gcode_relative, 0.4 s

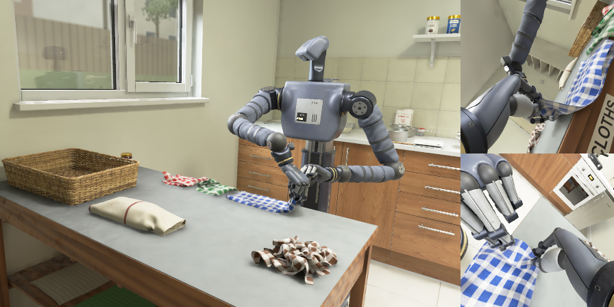R 542 116 47, -1 -11 -99, 4 99 -11, 0, tips 13 37 125, 24 47 125, 7 53 126, -10 41 57, -22 41 52. L 460 103 79, 85 -19 -50, -31 59 -74, 0, tips 14 -39 125, 23 -51 126, 7 -50 127, -10 -43 56, -22 -42 51. Base. Camera 1706 513 463, -85 -49 -21, -51 86 4

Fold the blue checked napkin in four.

T1 G91 G1 X2.6 Y-25.3 Z28.5 A3.5 B-0.1 C-3.9 S0.0
T1 M100 (ring) 0.4 1.7 -0.8
T1 M100 (little) -0.3 0.9 -0.9
T2 G91 G1 X-1.8 Y-14.9 Z11.4 A7.8 B-0.6 C0.0 S0.0
